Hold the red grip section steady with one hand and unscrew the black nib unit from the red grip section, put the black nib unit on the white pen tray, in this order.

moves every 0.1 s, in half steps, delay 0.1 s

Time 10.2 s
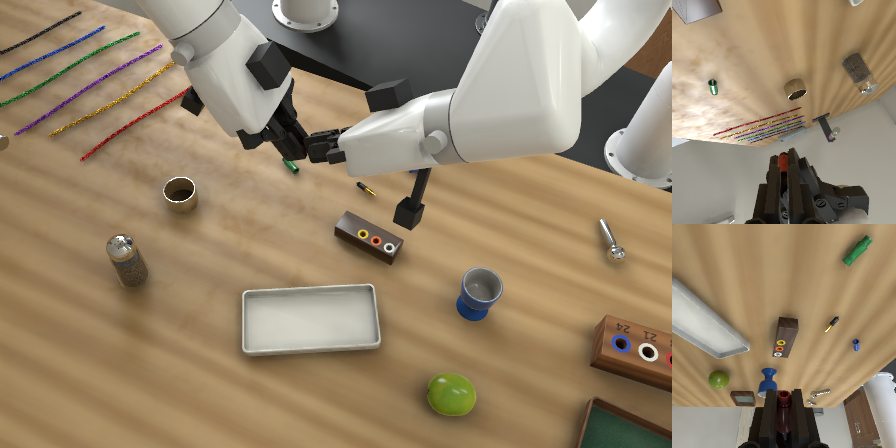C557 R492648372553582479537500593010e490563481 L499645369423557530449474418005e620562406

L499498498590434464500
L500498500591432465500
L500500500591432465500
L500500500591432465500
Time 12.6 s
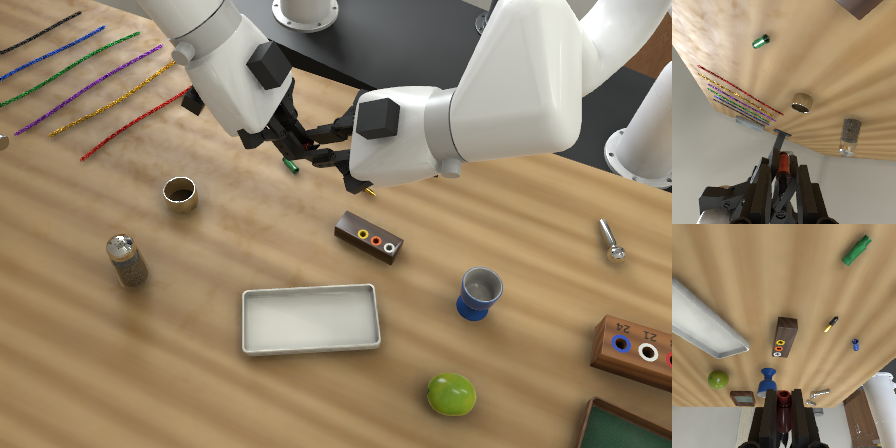C557 R492648372553582479537500593010e490563481 L499645369423557530481525405019e620562405

L500500500410566536500
L500500500410566536500
L502500499409566535500
L500500500409566535500
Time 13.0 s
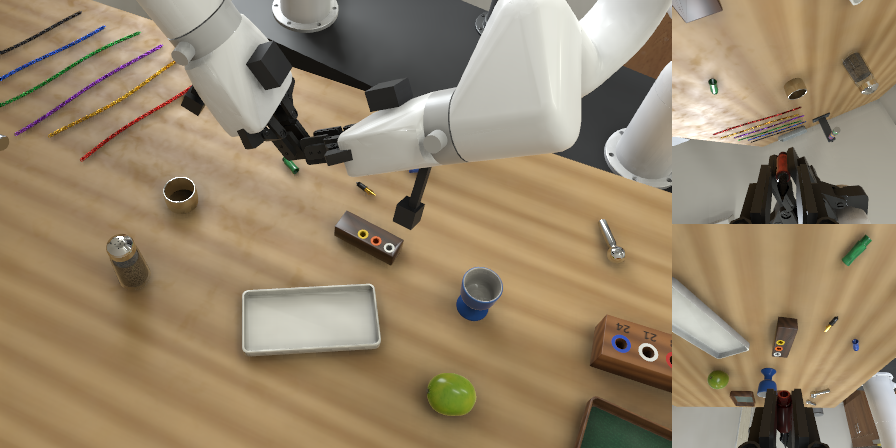C557 R492648372553582479537500593010e490563481 L499645369423557530441458431019e620562405

L500500500409568535500
L500500500410568536500
L498500501410566536500
L500500500410566536500
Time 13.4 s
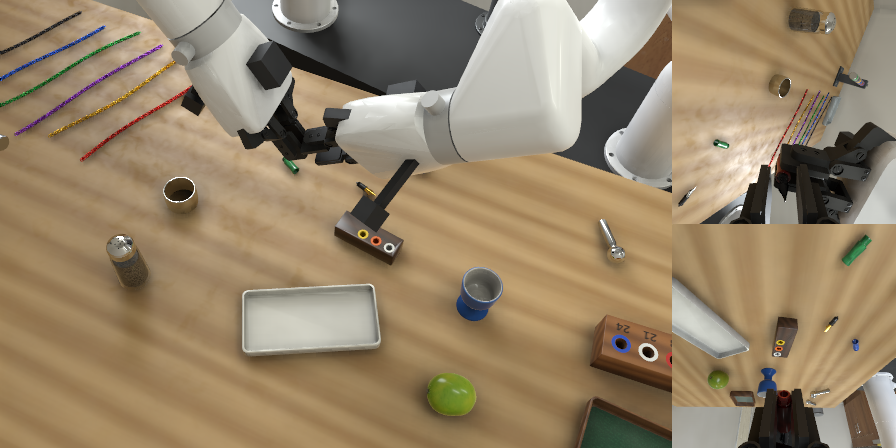C557 R492648372553582479537500593010e490563481 L499645369423557530442419504019e620562405

L500500500409568535500
L500500497409566535500
L498500501409566535500
L501502502413564534500
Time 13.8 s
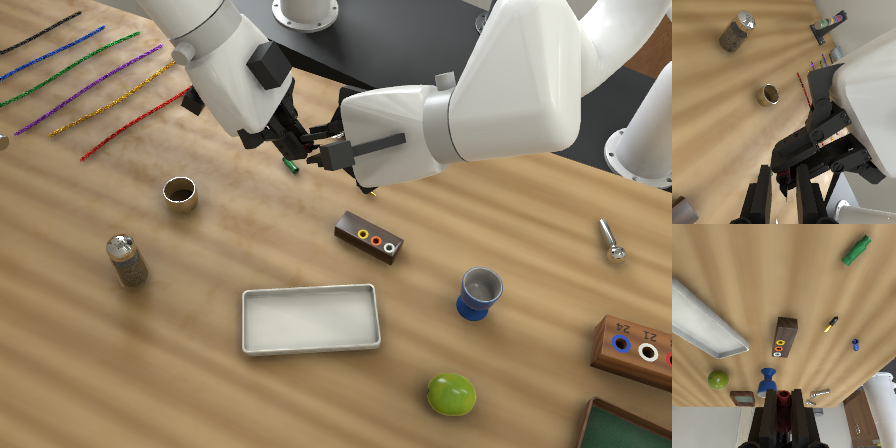C557 R492648372553582479537500593010e490563481 L499645369423557530482436575019e620562405

L500500500426556531500
L500500500446542522481
L500500500471522512500
L500498500488508505500
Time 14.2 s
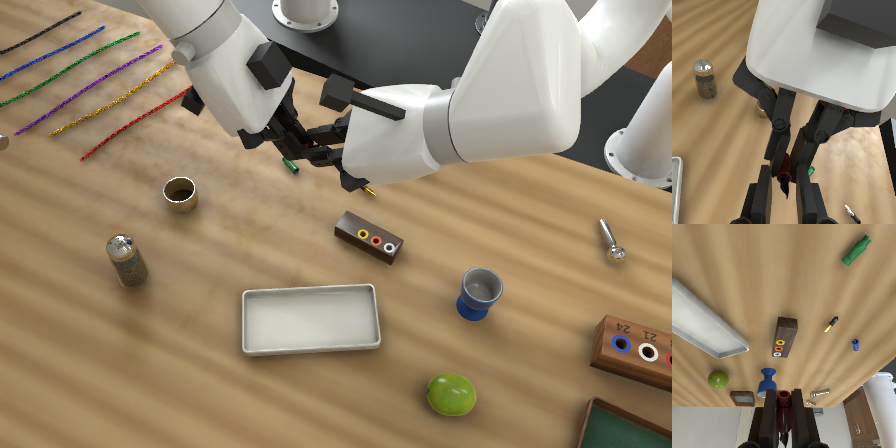C557 R492648372553582479537500593010e490563481 L499645369423557530522478595015e620562405

L500500500
L499500498506496498500
L500500500535474486500
L500500500566450473500
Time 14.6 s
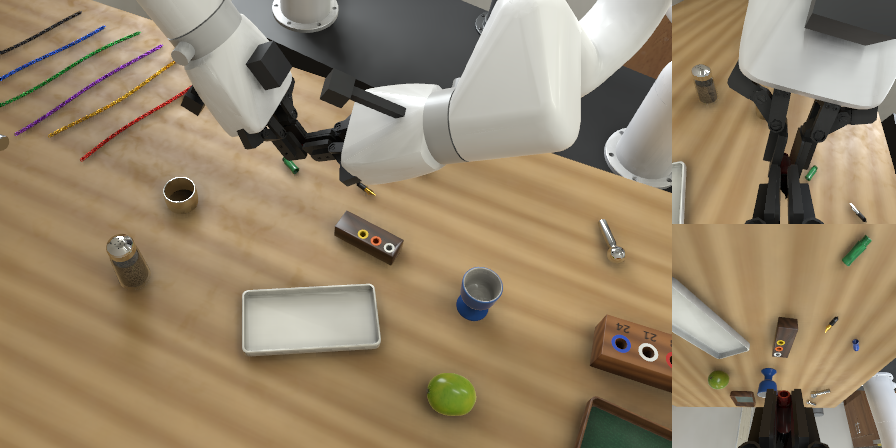C557 R492648372553582479537500593010e490563481 L499645369423557530520477595005e620562405

L502500499584438466500
L500500500587436466500
L500500500587434466500
L500500500587436466500
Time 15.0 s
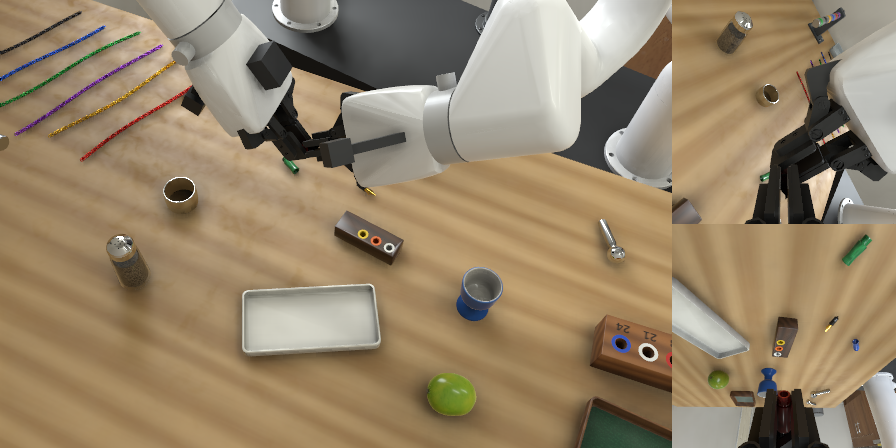C557 R492648372553582479537500593010e490563481 L499645369423557530471428563005e620562405

L500500500587436466500
L500500500587436466500
L498500501585436467500
L500500500585436467500
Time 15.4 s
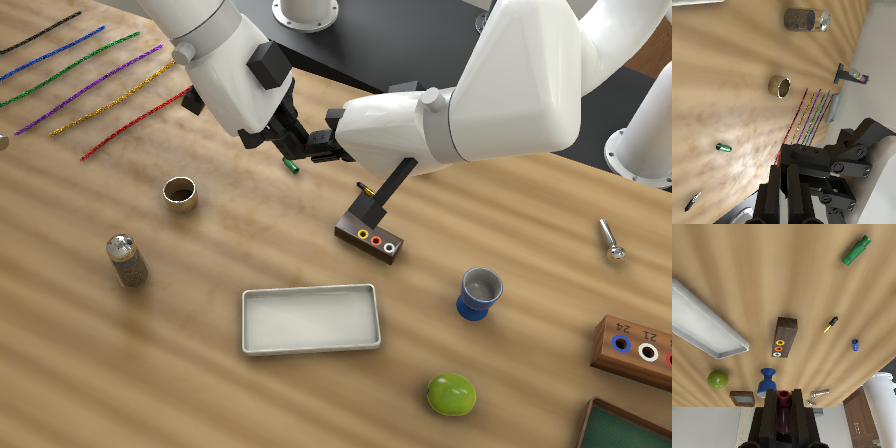C557 R492648372553582479537500593010e490563481 L499645369423557530438422491005e620562405

L500500500588436465500
L500500500587438466500
L498500501587436466500
L498500501587436466500
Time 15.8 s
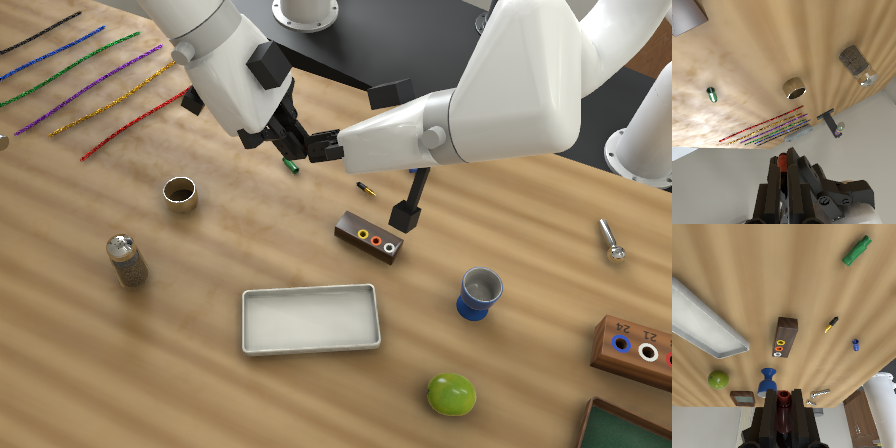C557 R492648372553582479537500593010e490563481 L499645369424557530444465425005e620562405

L500500500587436466500
L500500500587436466500
L500498500587436466500
L499498498587436466500
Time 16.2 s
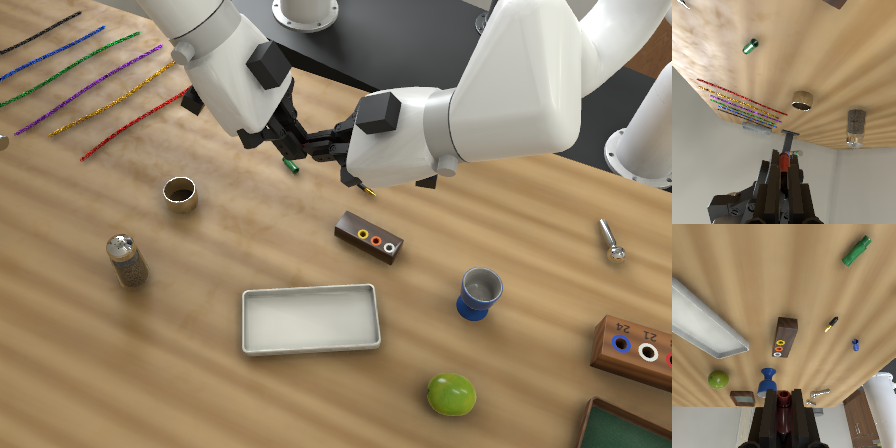C557 R492648372553582479537500593010e490563481 L499645369423557530485530406005e620562405

L499498498587436466500
L499500498585436465500
L500500500587434466500
L499500498581438468500
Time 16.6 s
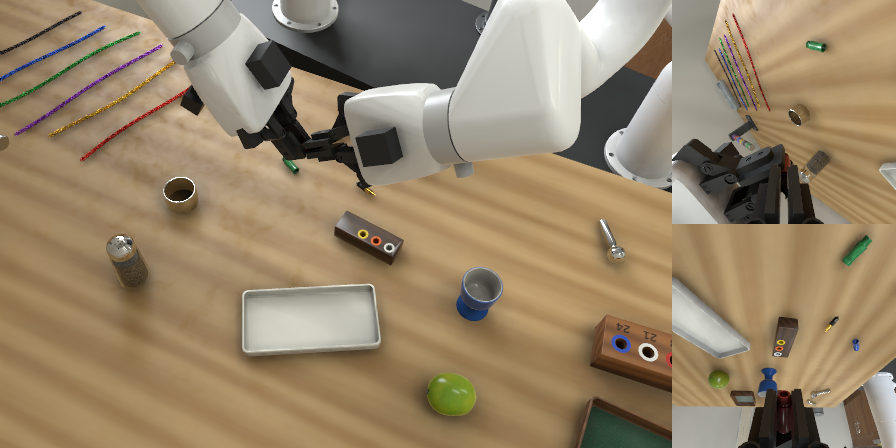C557 R492648372553582479537500593010e490563481 L499645369424557531536577447005e620562405

L499500498551462480500
L499500498519486492500
hold
hold
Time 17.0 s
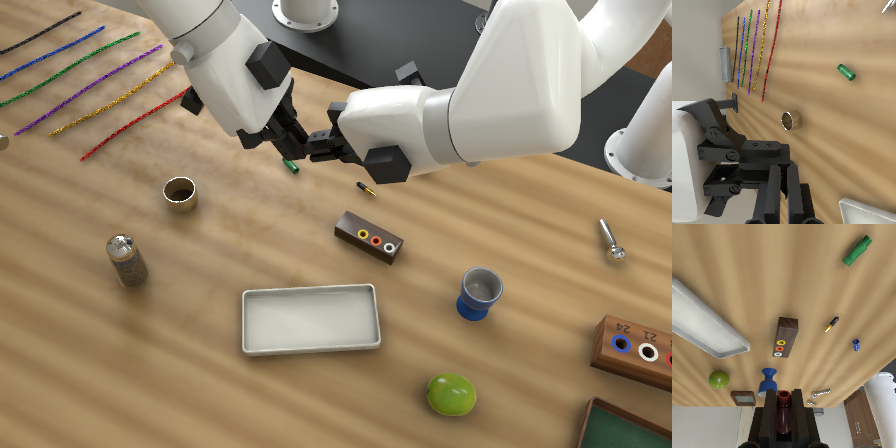C557 R492648372553582479537500593010e490563481 L499645369424557530554582482005e620562405

L499500498498500501513
hold
L500500500500500500500
hold
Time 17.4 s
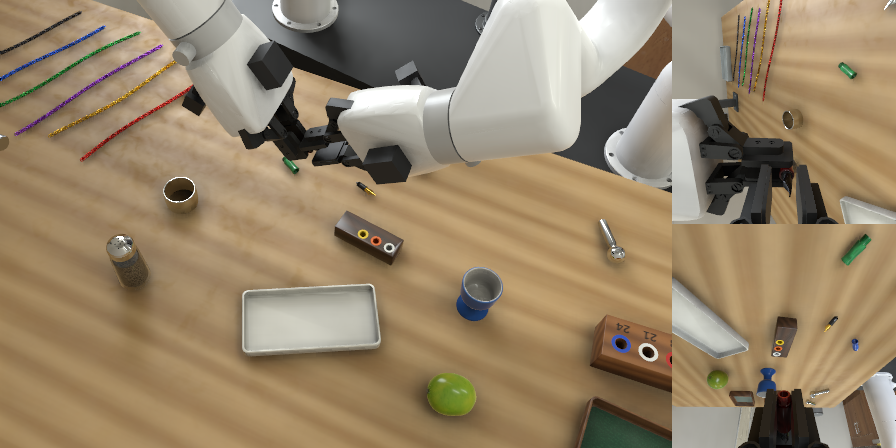C557 R492648372553582479537500593010e490563481 L499644368423557530554582482019e620562405

L501502502494504502500
L500500500460528515500
L500500500427554528500
L500500500409568535500
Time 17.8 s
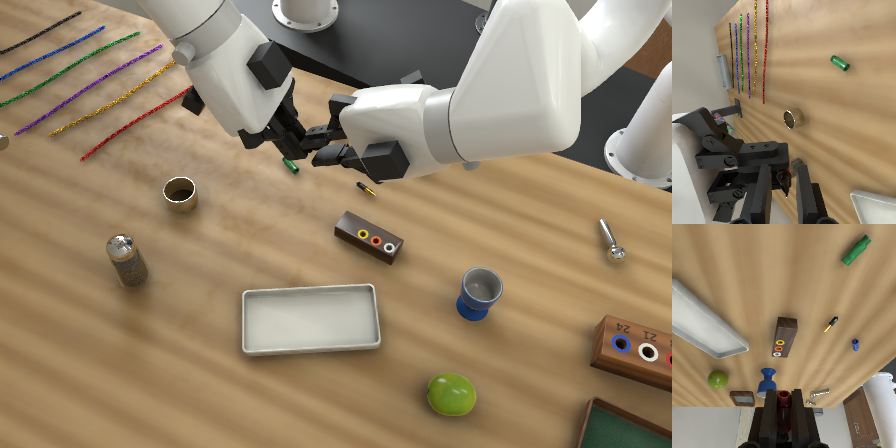C557 R492648372553582479537500593010e490563481 L499645369423557530544581461019e620562405

L500500500406570537500
L498500501406570537500
L500500500406570537500
L500500500406570537500
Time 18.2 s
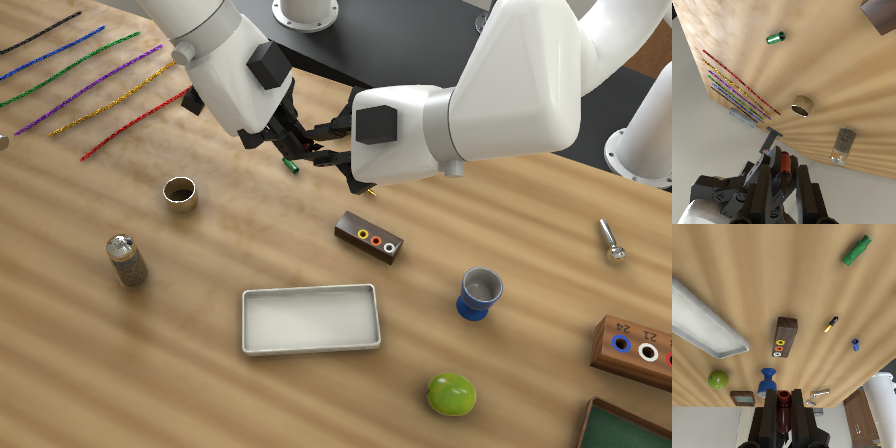C557 R492648372553582479537500593010e490563481 L499645369423557530492538408019e620562405

L502500499406570537500
L500500500406570537500
L500500500406568537500
L498500501406568537500
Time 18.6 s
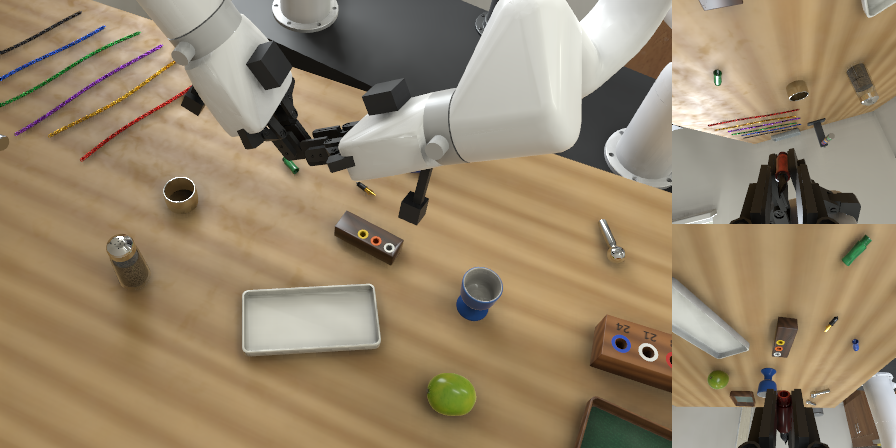C557 R492648372553582479537500593010e490563481 L499645369423557530445467423019e620562405

L500500500406570537500
L500500500408570536500
L500500500405570536500
L500500500406570537500
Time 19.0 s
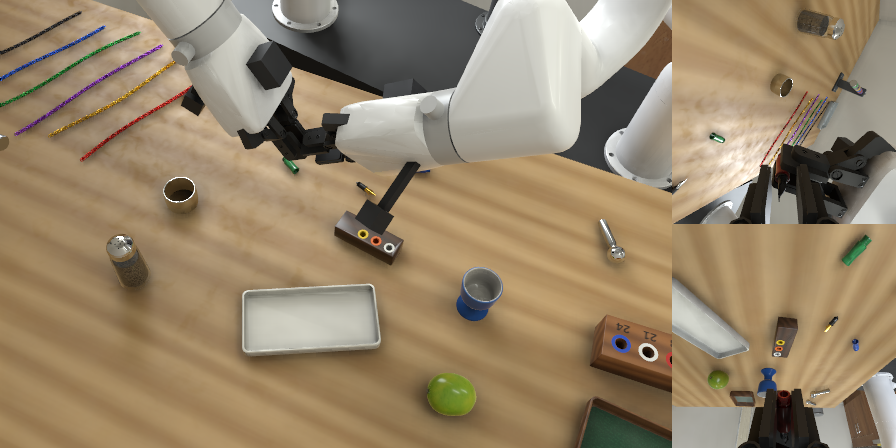C557 R492648372553582479537500593010e490563481 L499645369424557531439421495019e620562405

L502500499404570539500
L502502499404570539500
L500502503408568536500
L499500498406570537500
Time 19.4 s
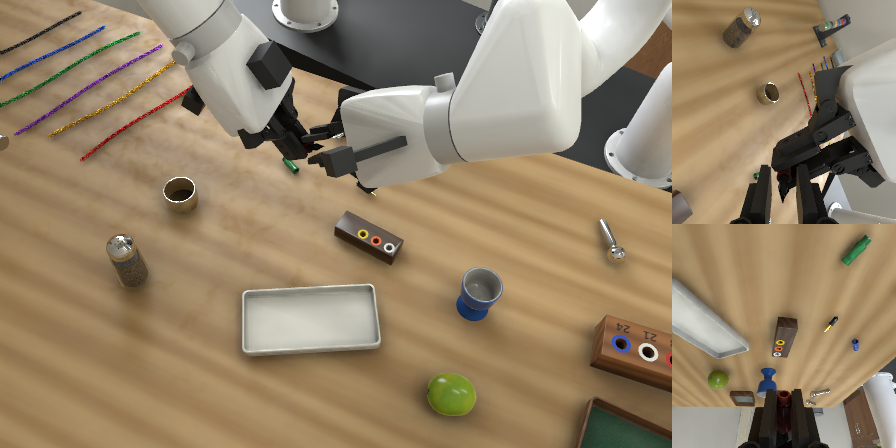C557 R492648372553582479537500593010e490563481 L499645369423557530479433571019e620562405

L500500500406570537500
L498500501404570539500
L501500502406570537500
L502500499405570536500
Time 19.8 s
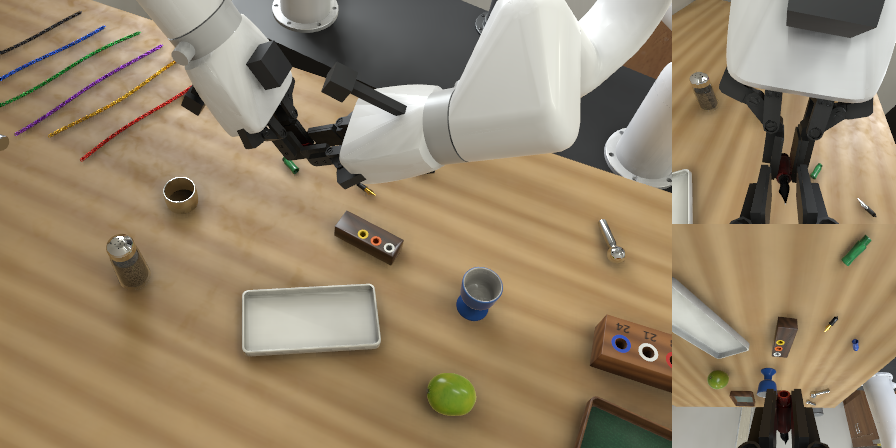C557 R492648372553582479537500593010e490563481 L499645369423556530534496594019e620562405

L502498499408568536500
L498500501424556530500
L499500498446540522481
L500500500469524513500
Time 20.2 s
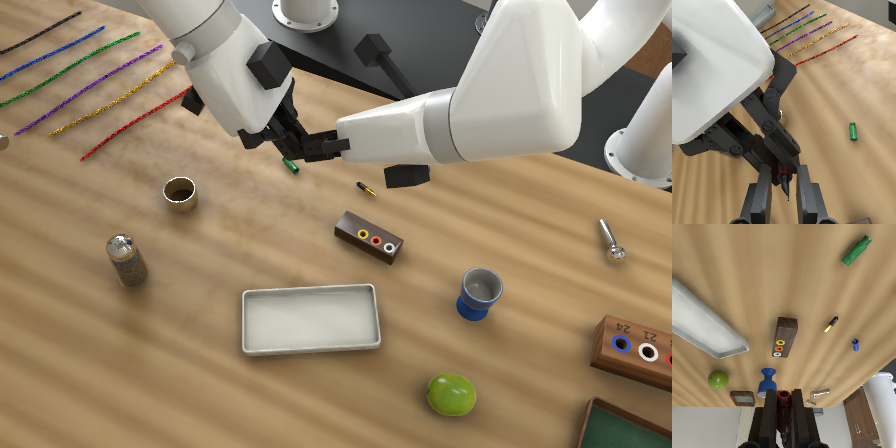C557 R492648372553582479537500593010e490563481 L499645369423557530562555556019e620562405

hold
hold
L499500498506494498500
L499500498537472485500
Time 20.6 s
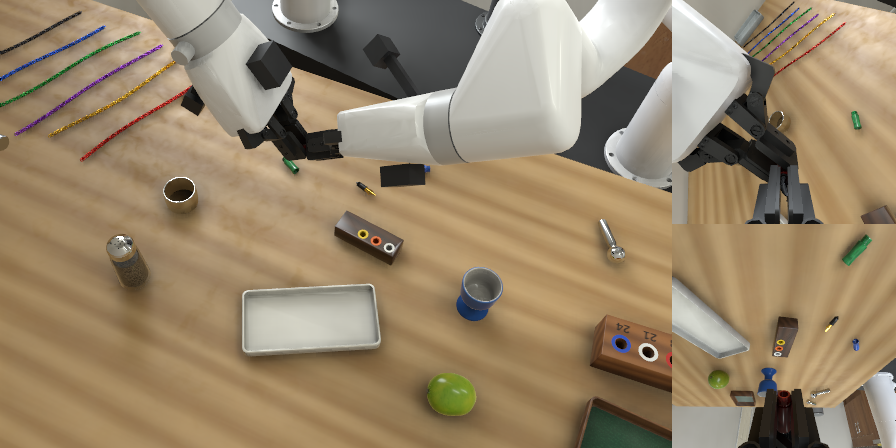C557 R492648372553582479537500593011e490563481 L499645369423556531564561547005e620562405

L500500500570448472500
L502500499587436466500
L500500500590432464500
L499500498590432464500
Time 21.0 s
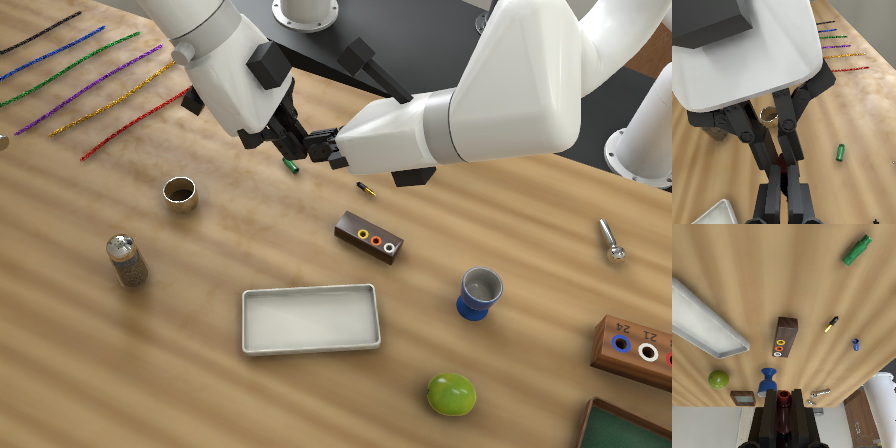C557 R492648372553582479537500593010e490563481 L499645369423556530546516587005e620562405

L499500498590432464500
L500500500591432465500
L500500500591432465500
L500500500591434465500
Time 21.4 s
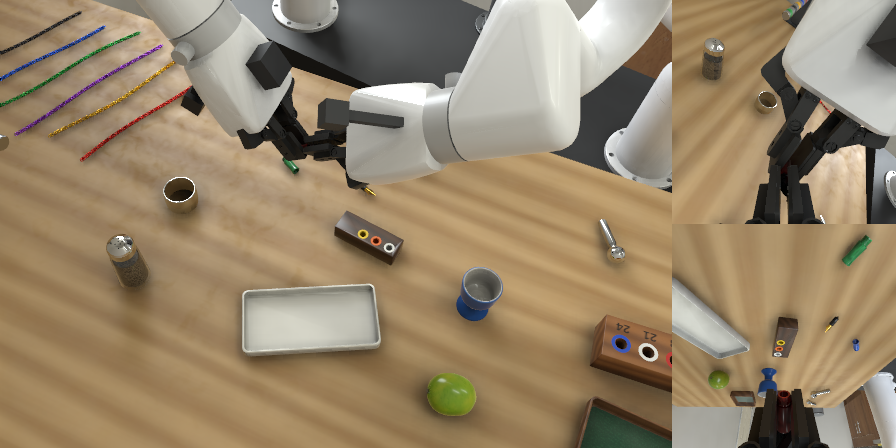C557 R492648372553582479537500593010e490563481 L499645369423557530496449586005e620562405

L500500500591434465500
L500500500592432464500
L500500500590432464500
L500500500591432462500
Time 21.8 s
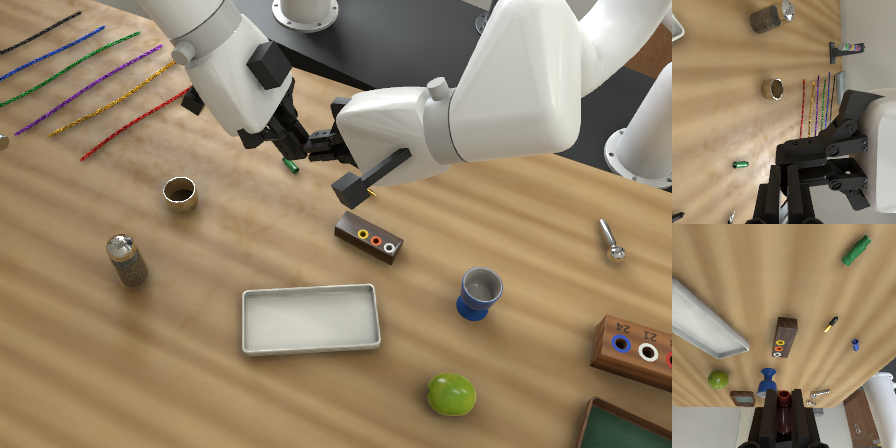C557 R492648372553582479537500593010e490563481 L499645369423557530449418525005e620562405

L500500500591432465500
L500500500591434465500
L500500500591434465500
L499500498590432464500
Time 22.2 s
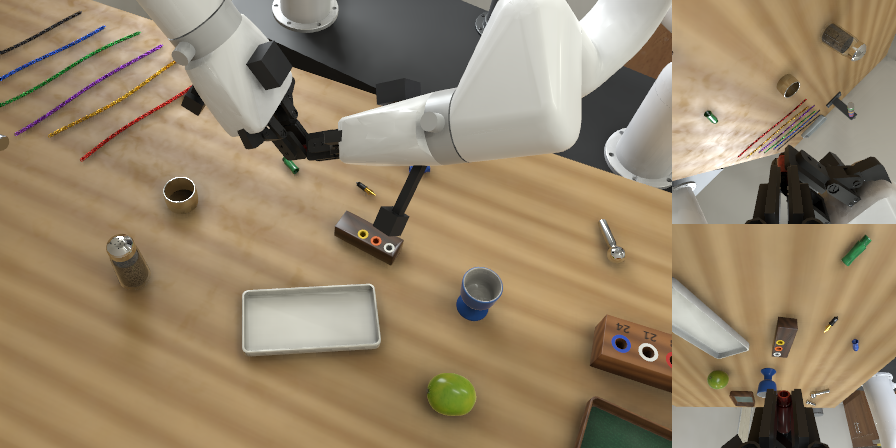C557 R492648372553582479537500593010e490563481 L499645369423557530437444447005e620562405

L498500501590432464500
L500500500591434465500
L500500500591434465500
L500500500592432464500
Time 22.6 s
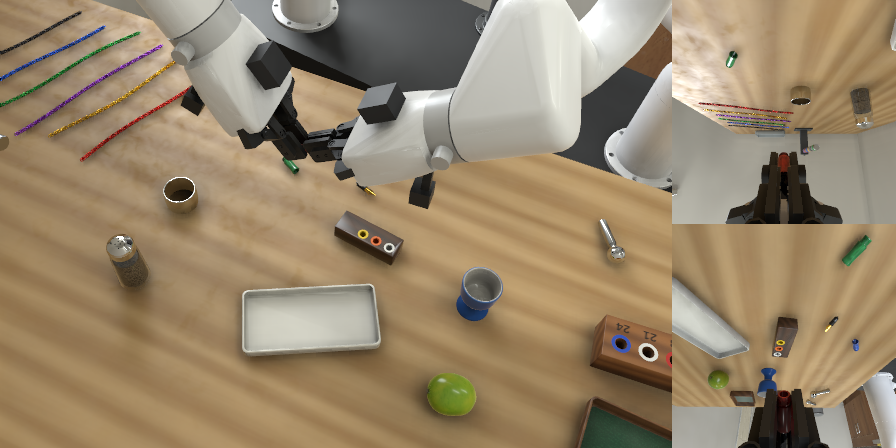C557 R492648372553582479537500593010e490563481 L499645369423556530469509405005e620562405

L500498500590432464500
L499498498590432464500
L499500498591432465500
L499500498591432465500
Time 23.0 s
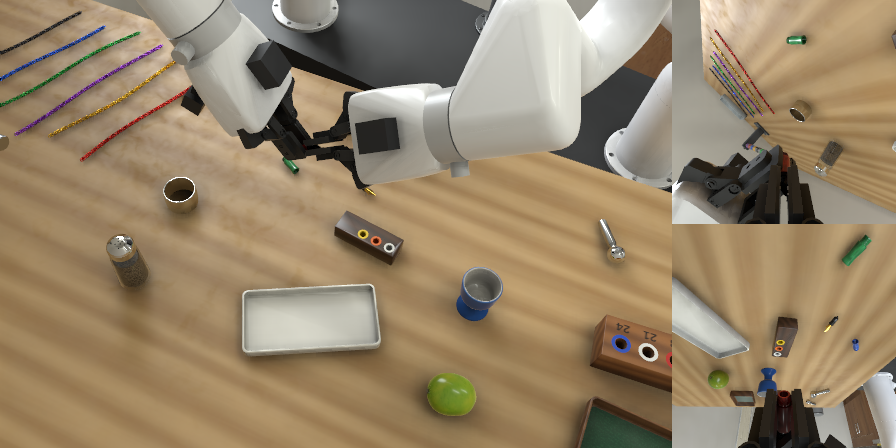C557 R492648372553582479537500593010e490563481 L499645369424557530523567429005e620562405

L500500500585438467500
L500500500556460479500
L499500498522484492500
hold
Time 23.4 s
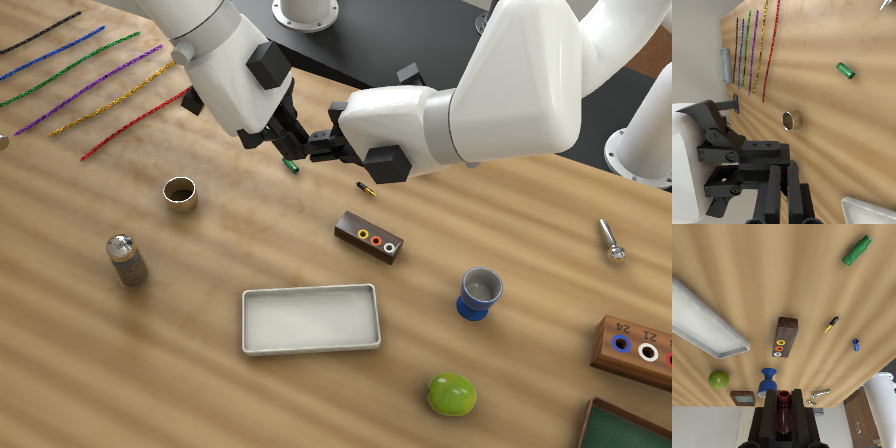C557 R492648372553582479537500593010e490563481 L499645369423556531553583482005e620562405

hold
L500500500498500501513
hold
hold
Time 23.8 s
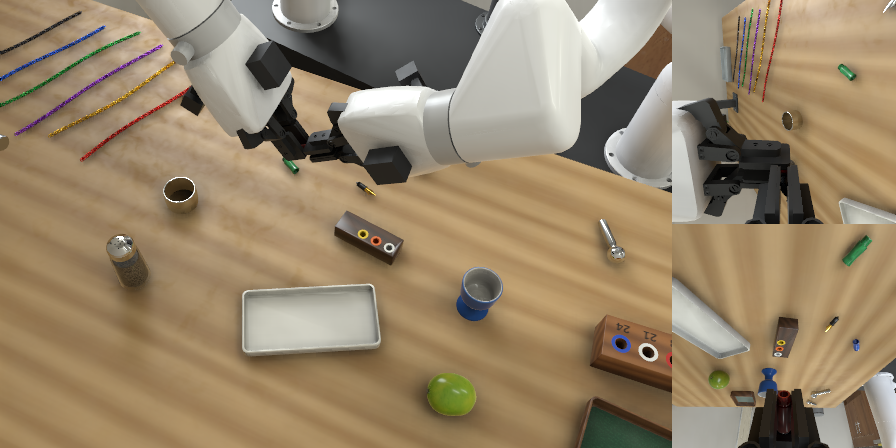C557 R492648372553582479537500593010e490563481 L499645369423556530554583482008e620562405

hold
L500500500493504501500
L500500500462528514500
L498500501428554529500
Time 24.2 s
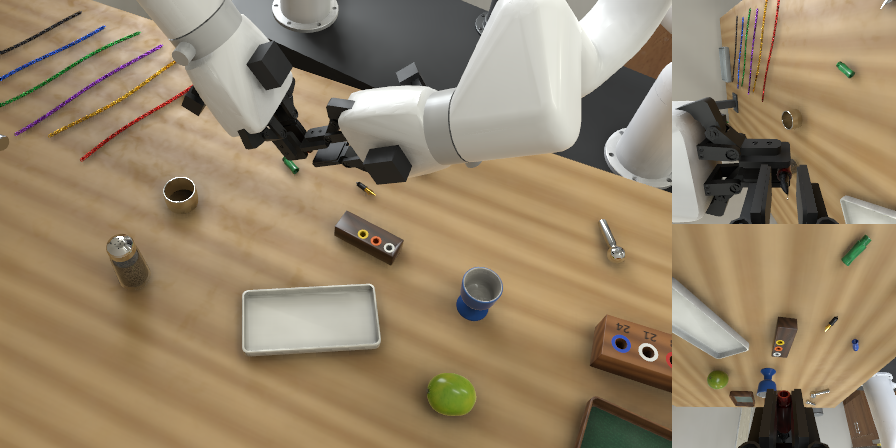C557 R492648372553582479537500593010e490563481 L499645368423557530552582477019e620562405

L500500500410568536500
L500500500406570537500
L500500500405570536500
L501500502403570537500
